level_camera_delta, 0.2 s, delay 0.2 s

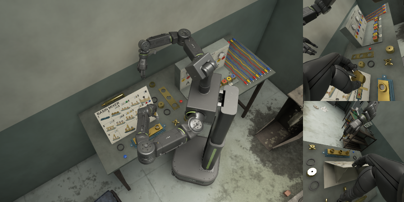R -155 1350 1068, 0 100 0, -24 0 -97, 70, tips 12 -2 105, 20 80 105, 5 80 105, -8 34 56, -18 33 49. L -96 1417 768, 2 100 0, -31 0 -95, 20, tips 11 -22 104, 19 -55 106, 4 -54 105, -8 -36 47, -18 -36 43. Base. Camera 1692, -7 85 52, 100 8 0

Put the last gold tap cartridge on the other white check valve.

R500500500500500500501t500499500i500500500m500501500r500500500l500500500 L505580500500500500485t504473489i498519493m500510495r500500500l500500500 B500500500
